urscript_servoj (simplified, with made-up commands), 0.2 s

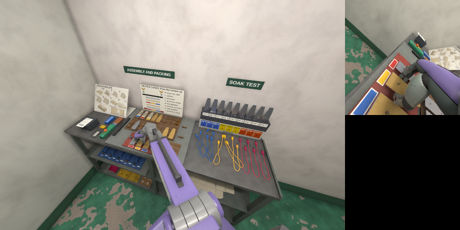R joints 18 81 62 31 -55 -62, 661 -105 841, 6 -6 -100, 86 51 2, 39, tips 15 19 122, 24 74 123, 7 74 123, -8 30 74, -18 31 67. Torso joints 626. Base. Camera 21 114 1618, 59 -52 -62, -66 -75 0
servoj([0.3096, 1.4109, 0.062, 0.5430, -0.9513, -1.0864])
rq_move(148)
set_thumb([0.015, 0.019, 0.122])
set_index([0.024, 0.074, 0.123])
set_middle([0.007, 0.074, 0.123])
set_ring([-0.008, 0.030, 0.074])
set_little([-0.018, 0.031, 0.067])
set_torso([0.626])
set_base([0.000, 0.000, 0.0000])

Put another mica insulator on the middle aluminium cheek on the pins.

servoj([0.3117, 1.4093, 0.061, 0.5444, -0.9510, -1.0897])
rq_move(155)
set_thumb([0.015, 0.020, 0.122])
set_index([0.024, 0.072, 0.123])
set_middle([0.007, 0.073, 0.123])
set_little([-0.017, 0.032, 0.067])
set_base([0.000, 0.000, -0.0001])
